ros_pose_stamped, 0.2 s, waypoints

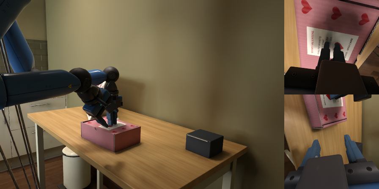R 335 -161 172, 71 20 -68, 69 -1 72, 60. L 465 -32 96, 5 0 -100, -100 1 -5, 13. Base. Camera -188 -764 390, 75 64 -16, 65 -76 3
right_pose: {position: {x: 0.3348, y: -0.1613, z: 0.1724}, orientation: {x: 0.623, y: 0.670, z: 0.344, w: 0.210}}
right_gripper: {position: 0.0597}
left_pose: {position: {x: 0.4647, y: -0.0317, z: 0.0957}, orientation: {x: -0.703, y: 0.711, z: -0.018, w: 0.019}}
left_gripper: {position: 0.0127}
base: {forward: 0.0000, left: 0.0000, turn_left: 0.000}

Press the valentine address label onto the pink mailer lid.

right_pose: {position: {x: 0.3348, y: -0.1622, z: 0.1715}, orientation: {x: 0.625, y: 0.671, z: 0.341, w: 0.208}}
left_pose: {position: {x: 0.4394, y: -0.0320, z: 0.0963}, orientation: {x: -0.703, y: 0.711, z: 0.001, w: 0.000}}
base: {forward: 0.0001, left: -0.0001, turn_left: 0.000}
